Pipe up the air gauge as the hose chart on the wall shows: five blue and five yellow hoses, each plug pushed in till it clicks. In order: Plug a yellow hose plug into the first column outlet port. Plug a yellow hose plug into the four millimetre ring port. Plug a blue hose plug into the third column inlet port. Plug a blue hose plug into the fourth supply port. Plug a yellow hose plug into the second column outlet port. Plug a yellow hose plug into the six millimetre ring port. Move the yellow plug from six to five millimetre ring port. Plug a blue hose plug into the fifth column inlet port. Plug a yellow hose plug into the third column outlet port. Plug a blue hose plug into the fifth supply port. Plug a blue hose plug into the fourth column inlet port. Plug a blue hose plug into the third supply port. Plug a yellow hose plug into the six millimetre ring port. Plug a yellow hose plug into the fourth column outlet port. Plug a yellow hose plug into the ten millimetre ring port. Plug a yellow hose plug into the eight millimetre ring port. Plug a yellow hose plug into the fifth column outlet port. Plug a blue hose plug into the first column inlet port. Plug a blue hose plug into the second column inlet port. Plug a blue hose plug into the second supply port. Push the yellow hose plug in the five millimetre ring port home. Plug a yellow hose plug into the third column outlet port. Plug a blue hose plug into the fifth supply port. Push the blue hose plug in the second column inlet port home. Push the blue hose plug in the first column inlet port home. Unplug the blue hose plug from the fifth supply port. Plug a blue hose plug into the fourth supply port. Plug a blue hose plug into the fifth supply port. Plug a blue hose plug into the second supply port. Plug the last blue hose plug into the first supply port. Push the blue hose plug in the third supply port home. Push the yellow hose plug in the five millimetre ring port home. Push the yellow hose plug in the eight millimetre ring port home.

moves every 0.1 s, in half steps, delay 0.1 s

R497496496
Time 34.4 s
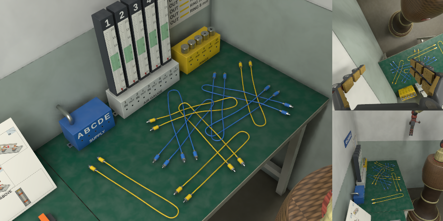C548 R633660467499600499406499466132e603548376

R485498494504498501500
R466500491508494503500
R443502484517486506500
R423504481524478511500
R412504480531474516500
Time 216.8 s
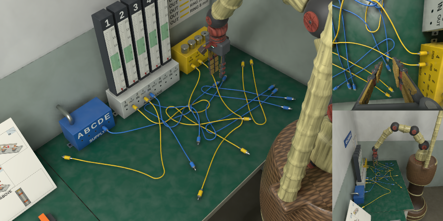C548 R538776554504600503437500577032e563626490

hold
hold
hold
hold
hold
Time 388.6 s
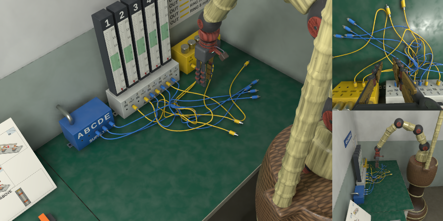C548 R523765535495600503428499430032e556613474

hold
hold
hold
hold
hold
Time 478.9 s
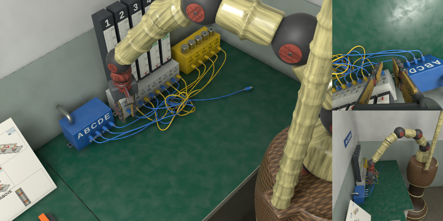C548 R450766494496600507407499464032e516624449

R599496541500542498500
R599496541500542498500
R599496541500542498500
R599496541500544500500
R596496539500544500500
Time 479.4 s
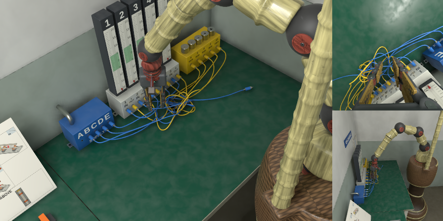C548 R477766505500600507400499503032e529617456

R596496539498544498500
R596498539498544498500
R597496541500544500500
R598496539500544500500
R598496539500544498500
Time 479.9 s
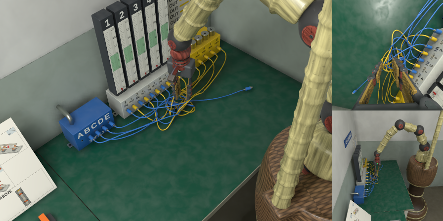C548 R503766516501600505410499544032e542613463

R598498539500542498500
R597496541500542498500
R599496541500542500500
R601496540502540500500
R603496540502540498500
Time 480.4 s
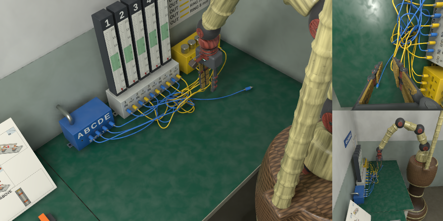C548 R529766526503600503435499576033e555611471

R605496542500540498500
R615496544500540498500
R616494546502536498500
R607500544502534498500
R597514541501530496500
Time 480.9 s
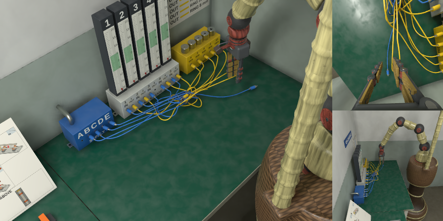C548 R556767537503600501463500593032e571611478

R590526538501524496500
R569534529503514495500
R545536518
R521522507
Re484508518
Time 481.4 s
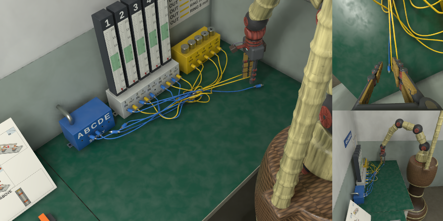C548 R570776543502600500475500597032e580618486

R509494505
hold
hold
hold
hold
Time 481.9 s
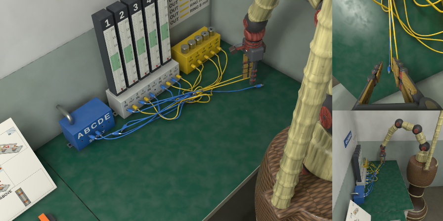C548 R569776543503600501475500597032e580618487

hold
hold
hold
hold
hold
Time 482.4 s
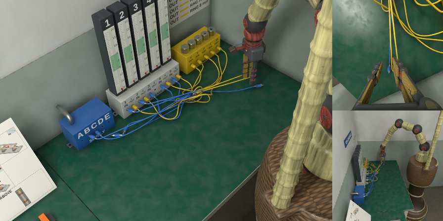C548 R569776543503600501475500597032e580618487

R532492512
R551488517501506496500
R559488520501514494500
R555494519503522492500
R551498519503518492500
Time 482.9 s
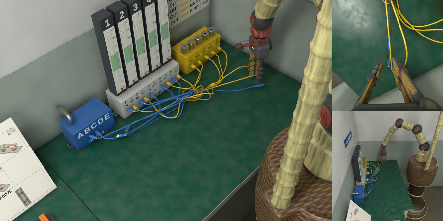C548 R577775545504600500481501598032e584618487

R549500517
R540500513
hold
hold
hold
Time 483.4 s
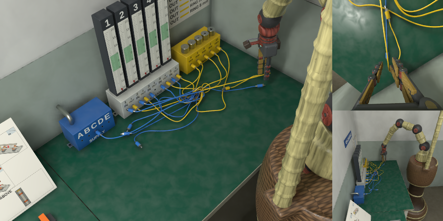C548 R586776548506600501488500599031e588620489

hold
hold
hold
R495496497
R492496497
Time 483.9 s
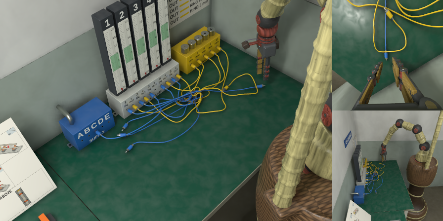C548 R585776548507600501487500599032e587620489

hold
hold
hold
hold
hold
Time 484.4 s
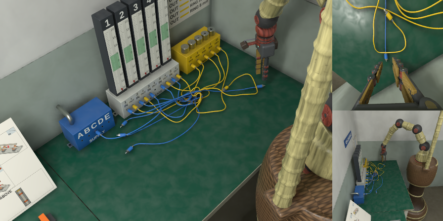C548 R583776548507600501487500599032e586620489

hold
hold
hold
hold
hold
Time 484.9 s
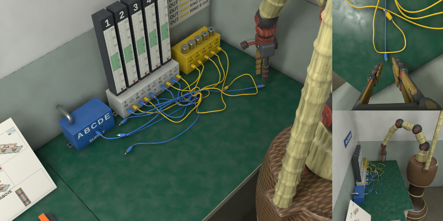C548 R583776548507600501487500599032e586620489

hold
hold
hold
hold
hold
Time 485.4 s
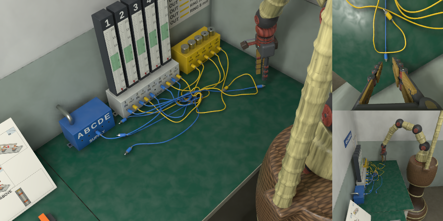C548 R583776548507600501487500599032e586620489

hold
hold
hold
hold
hold
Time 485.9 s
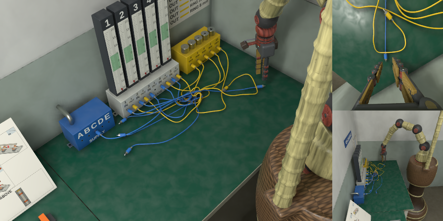C548 R583776548507600501487500599032e586620489

hold
hold
hold
hold
hold
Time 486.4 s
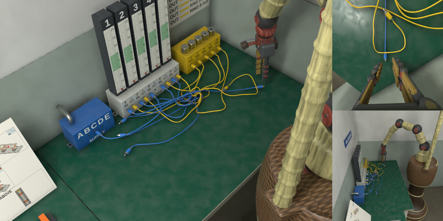C548 R583776548507600501487500599032e586620489

hold
hold
hold
hold
hold
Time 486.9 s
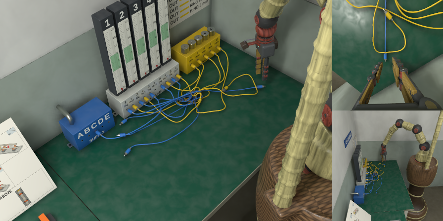C548 R583776548507600501487500599032e586620489

hold
hold
hold
hold
hold
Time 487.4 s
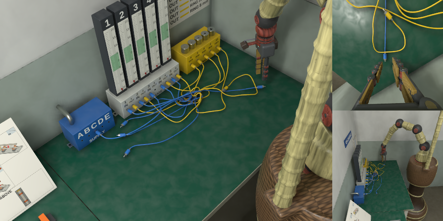C548 R583776548507600501487500599032e586620489

hold
hold
hold
hold
hold
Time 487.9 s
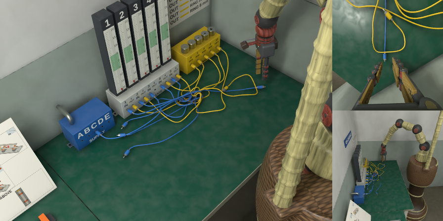C548 R583776548507600501487500599032e586620489

hold
hold
hold
hold
R488476504
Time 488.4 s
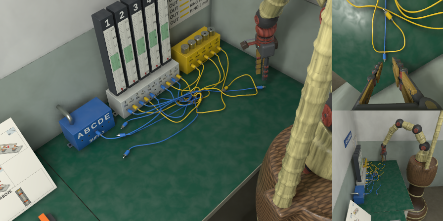C548 R583776548507600501487500599032e586620489

R475456510500498500487
R462450517500490500500
R454460521500480500500
R445472526500462500500
R441482528500446502500
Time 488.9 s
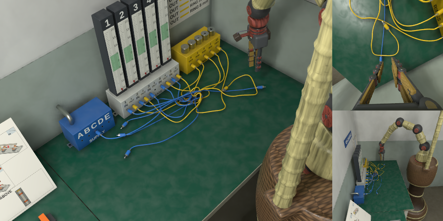C548 R575766553507600502476500597023e582616486

R441490526500438502500
R443492528500434500500
R445496524500432500500
R447496526500432502500
R451496523500432502500
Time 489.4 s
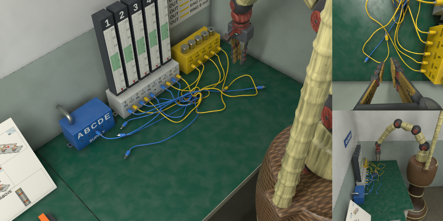C548 R559765561505600505425500566019e574618488

R451496523500432500500
R451496525500430500500
R451496523500430500500
R451496523498432500500
R449496525500432502500
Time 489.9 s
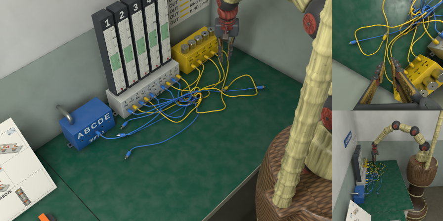C548 R545765567501600505400501507019e568623490

R447500526500432502500
R447500526500434500500
R445504526500438500500
R447514524500442500500
R458524520500456500500
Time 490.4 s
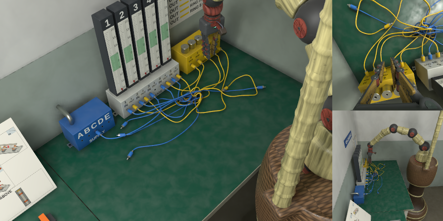C548 R530766575498600504415500448019e562631494

R470530514500470502500
R485534506502484502500
R496534503
R502520498
hold
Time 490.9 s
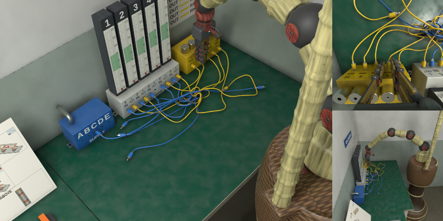C548 R523776578497600503426500432019e558642497

hold
hold
R502498500
hold
hold
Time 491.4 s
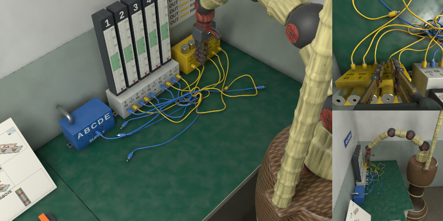C548 R523776578497600504426500432019e558643497

hold
R504496497
hold
hold
R502504500
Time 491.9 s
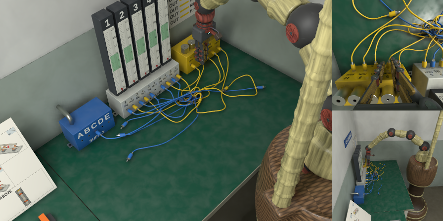C548 R524776578497600504426500432019e558643497

R500514500
R500522500
R500518500
R502512498
hold
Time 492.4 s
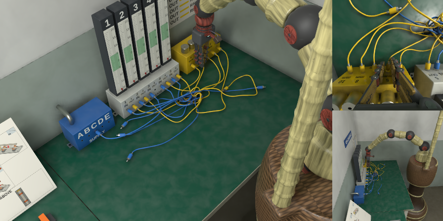C548 R523781579497600504426500432019e557647498

hold
hold
hold
hold
hold
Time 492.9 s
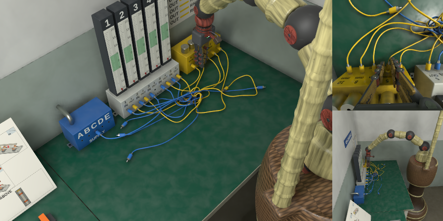C548 R523781579497600504426500432019e557647498

hold
hold
hold
hold
hold
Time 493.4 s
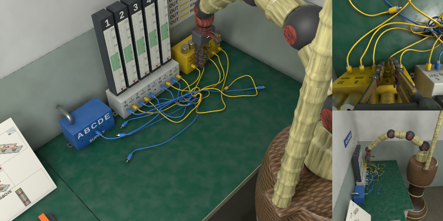C548 R523781579497600504426500432019e557647498

hold
hold
hold
hold
hold
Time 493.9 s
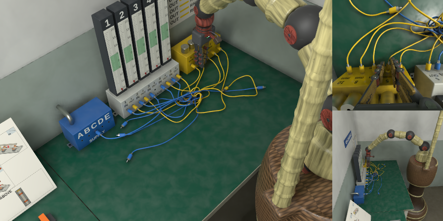C548 R523781579497600504426500432019e557647498

hold
hold
hold
hold
hold
hold
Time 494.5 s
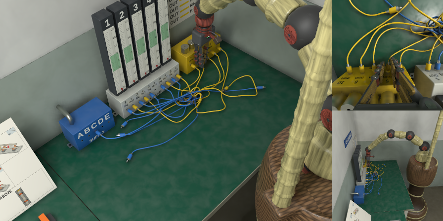C548 R523781579497600504426500432019e557647498

hold
hold
hold
hold
hold
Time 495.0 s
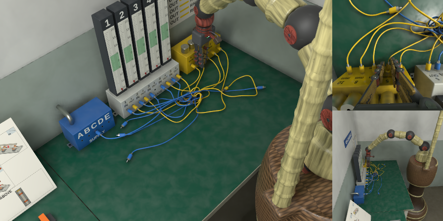C548 R523781579497600504426500432019e557647498

hold
hold
R504502499507500509500
R504506501514500516481
R506502501
R504498499505500503500
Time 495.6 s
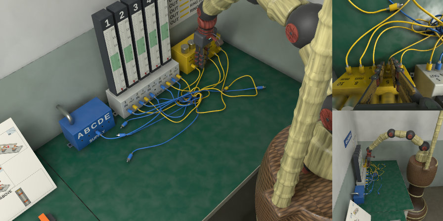C548 R523782579491599509426499432019e559645498

hold
hold
hold
hold
hold
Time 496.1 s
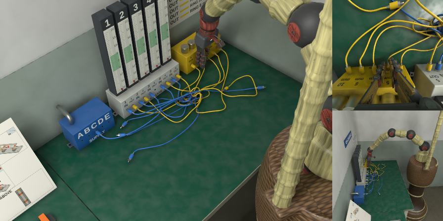C548 R523783579490599510426499432013e559644498

hold
hold
hold
hold
hold
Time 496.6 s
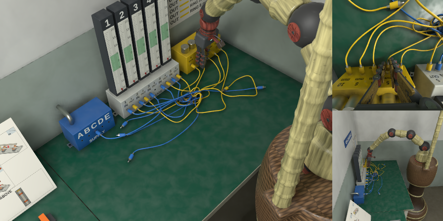C548 R524783579490599510426499432012e559644498

R500492502488494488500
R501488504477490477500
R499488504483492482500
R495490505
R491488509
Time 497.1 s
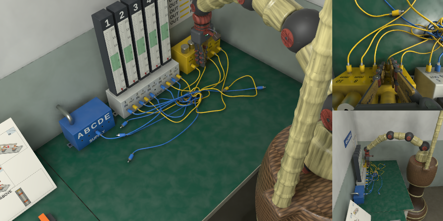C548 R523782579502600497429499429012e556652500

R488486514
R488486514
hold
R497490505
R504494497
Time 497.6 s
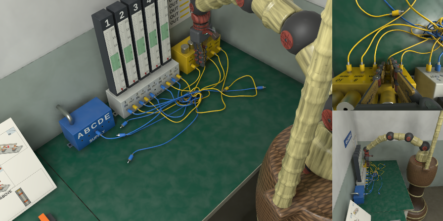C548 R523781580502600496429499429012e555654501

R505494495
hold
hold
hold
hold
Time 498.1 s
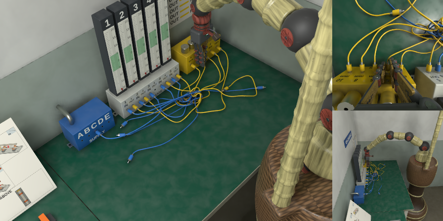C548 R523781580501600498430500429012e556651500

hold
R503494495500500500510
R503494495500500500506
hold
hold
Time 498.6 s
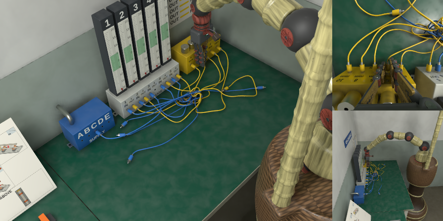C548 R523781580501600498429500429012e556651500

hold
hold
hold
hold
hold
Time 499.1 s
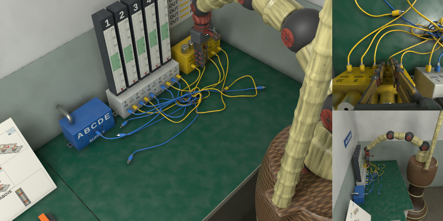C548 R523781579501600498430500429018e556651500

hold
hold
R504496499
R508494501
R510494501
hold
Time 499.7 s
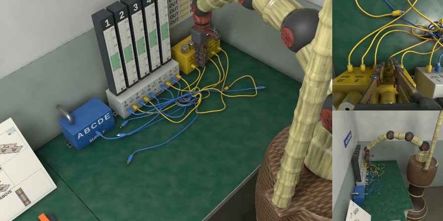C548 R524781579501600498430499429019e556651500

hold
R507474495
R509450491500498500513
R510438486500494500500
R513446478500486500500
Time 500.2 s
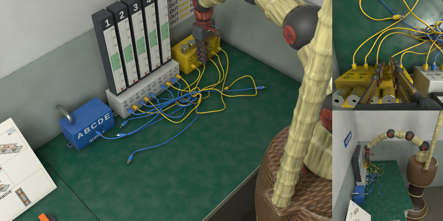C548 R525775579501600499430500428018e557646499

R520462467500468500500
R524474458500452502500
R528482454500442502500
R528486454500436502500
R528490454500434502500
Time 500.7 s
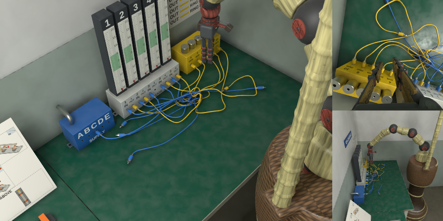C548 R531767569500600500463500407032e560631493

R526492456500434502500
R526496456498432502500
R526496456498432502500
R528498454498434502500
R530500453498434502500
